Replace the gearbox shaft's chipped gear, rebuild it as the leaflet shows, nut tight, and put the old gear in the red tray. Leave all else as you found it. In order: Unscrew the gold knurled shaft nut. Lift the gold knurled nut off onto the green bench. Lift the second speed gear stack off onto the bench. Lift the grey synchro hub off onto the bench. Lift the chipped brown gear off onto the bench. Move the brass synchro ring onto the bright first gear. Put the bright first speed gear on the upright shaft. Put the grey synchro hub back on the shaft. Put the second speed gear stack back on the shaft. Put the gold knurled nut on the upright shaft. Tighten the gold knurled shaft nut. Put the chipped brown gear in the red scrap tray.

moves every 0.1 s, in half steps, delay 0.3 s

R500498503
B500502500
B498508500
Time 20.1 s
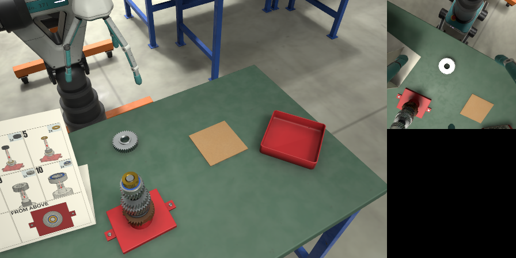C548 R444625415500600500589500546175t500404700i583548700m417548700e370566364

B497517500
B495527500
R512500509 B494535500
B492542500
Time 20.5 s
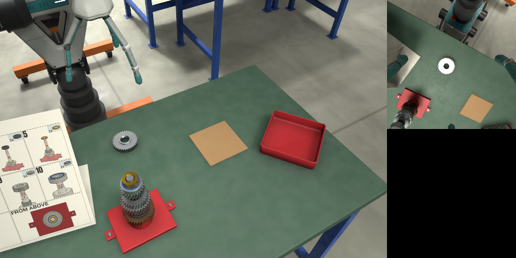C548 R445625416500600501589500546175t500404700i583548700m417548700e371566365

B491548500
B490554500
B489559500
B488563500
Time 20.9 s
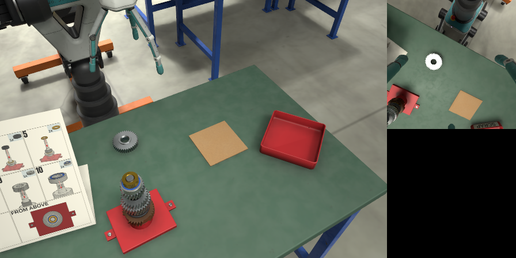C548 R459625426500600500589500546175t500404700i583548700m417548700e384566374

B488567500
B488569500
B487570501
B487570501
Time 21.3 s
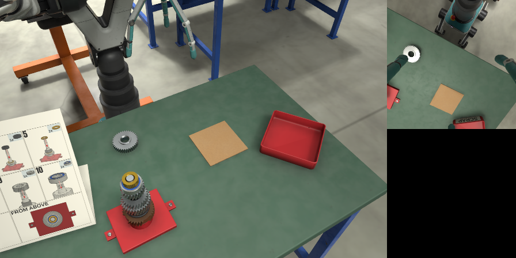C548 R480625442500600500589500546175t500404700i583548700m417548700e404566389

B487568500
B488566500
B489563500
B489559500
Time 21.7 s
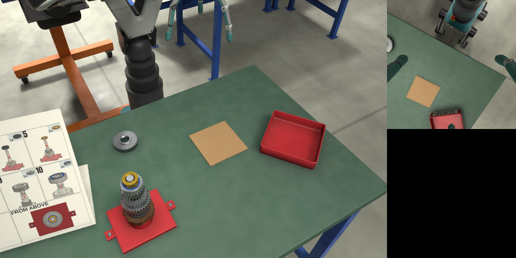C548 R504625461500600500589500546175t500404700i583548700m417548700e428566408

B490553500
B491547500
B493540500
R497498500 B494532500
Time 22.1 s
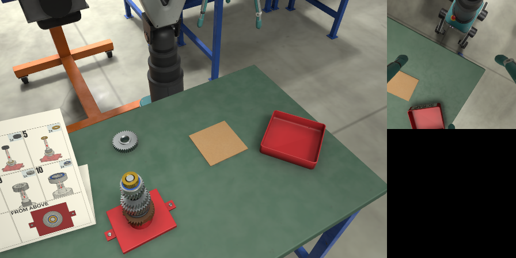C548 R525625478500600500589500546175t500404700i583548700m417548700e449566424

B496524500
B497516500
B499508500
hold
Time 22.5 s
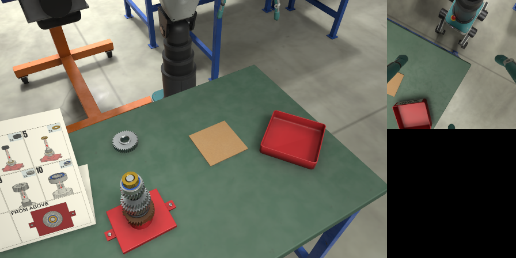C548 R539625488499600500589500546175t500404700i583548700m417548700e462566435

hold
hold
hold
hold
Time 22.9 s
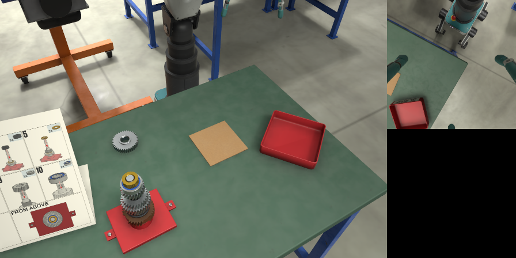C548 R541625489500600500589500546175t500404700i583548700m417548700e466566438

R493498488500514500500t500501500i499499500m501499500
R483498468498530501500t500507500i494497500m506497500
R465498438498542501500t500512500i490494500m510494500
R450498412498546501500t500511500i490495500m510495500
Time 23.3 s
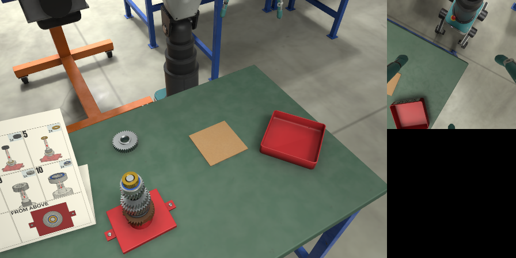C548 R540625489500600500589500546175t500404700i583548700m417548700e466566438

R440496392500546500500t500511500i491495500m509495500
R433496380500548500500t500511500i490495500m509495500
R429498375500548500500t500511500i491494500m509494500e382524487
R428498374498548501500t500511500i491494500m509494500
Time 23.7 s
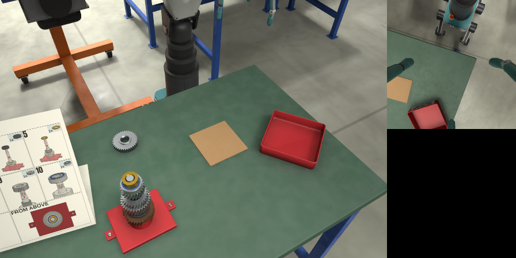C548 R535625479500600500596500526154t500416700i572542700m428542700e458567436

R427496372498548501500t500511500i491494500m509494500
R427496372498548501500t500511500i490495500m510495500
R427496372498548501500t500511500i490495500m510495500
R428496371497548500500t500511500i490495500m510495500
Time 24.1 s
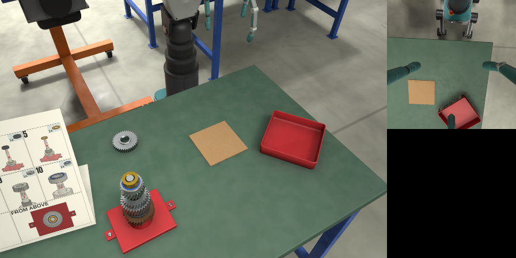C548 R524625459500600500600500501127t500431700i561535700m439535700e440570434

R427496372497548500500t500511500i490494500m510494500
R428496371498548501500t500511500i490494500m510494500e436522509
R427496372498548501500t500512500i490494500m510494500e441514512
R427496372498548501500t500512500i490494500m510494500e448498517
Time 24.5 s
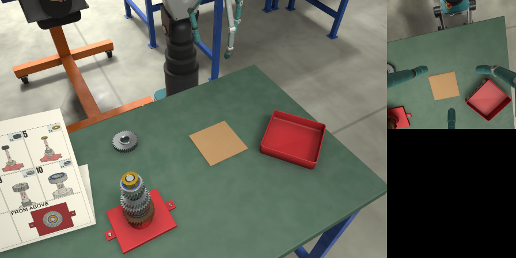C548 R513625438500600501597500475098t500445700i548528700m451528700e426575434

R428496374498548501500t500512500i490494500m510494500e455496517
R427496372497548500500t500512500i489494500m511494500e466502511
R427496372497548500500t500506500i490494500m510494500e475506507
R428496371498548501500t500505500i495497500m505497500
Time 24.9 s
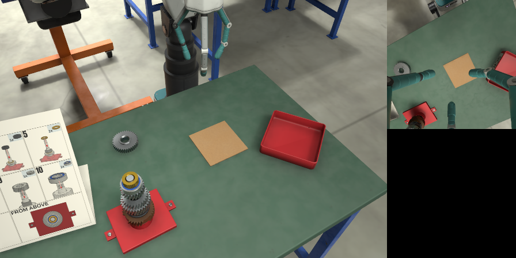C548 R502624417500600501587500450069t500461700i536521700m464521700e416577435

R427496372498548501500t500504499i496497499m504497499
R427496372498548501500t500514497i487492496m513492496
R427498372497548502500t500501500i499499500m501499500
R427496372497548502500
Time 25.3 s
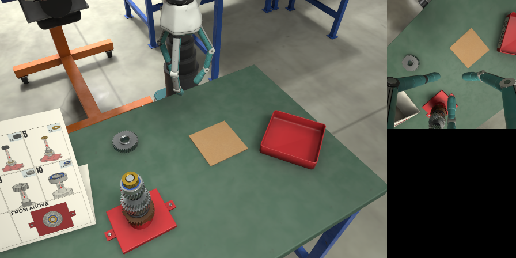C548 R490624397500600501571500430047t500470700i526515700m474515700e412577437

R428496374497548502500i507504502e537502486
R428496374498548501500e550496487
R432496378497548500500t500499500
R437496389496548501500
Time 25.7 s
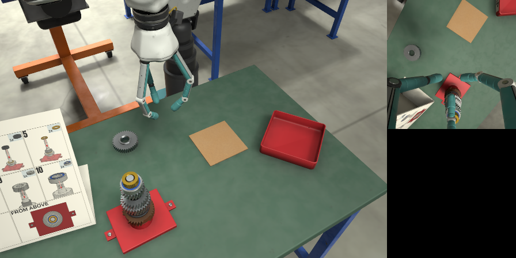C548 R479624376500600501550501414041t500473699i523513699m477513699e414579436

R449496411497548502500
R461496436497544502500
R478496464497532502500
hold
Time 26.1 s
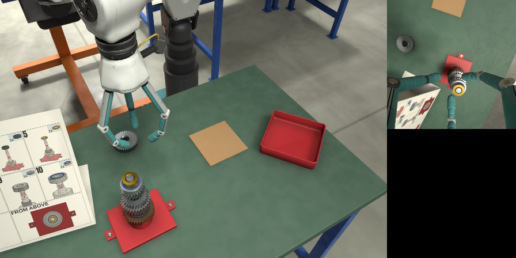C548 R468624356501600501526501403044t500472700i525514700m476514700e422578433

hold
hold
hold
hold
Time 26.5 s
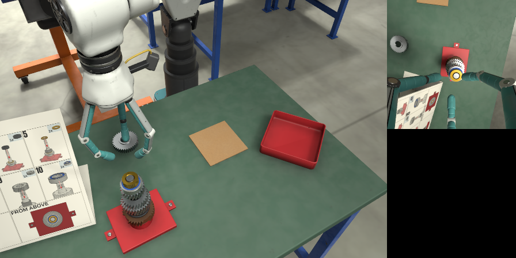C548 R465624350500600500510500400044t500472700i525514700m476514700e430578432

hold
hold
R501496504
R502494506
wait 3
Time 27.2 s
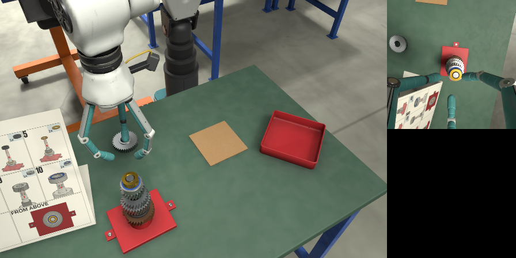C548 R464624349500600500509500400044t500472700i525514700m476514700e430578432

hold
R500516500502538499500
R499534496502576499500
R501558489502606499500e505526491
R503570488500618500500e501530492
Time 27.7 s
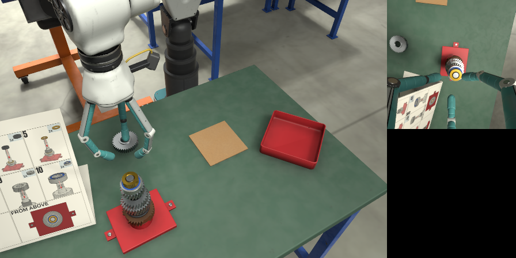C548 R465623349500600500509500400044t500472700i525514700m476514700e430577432

R503566490500622500500e501524494
R504554495500622500500
R502532499498624501500
R502516503498624501500
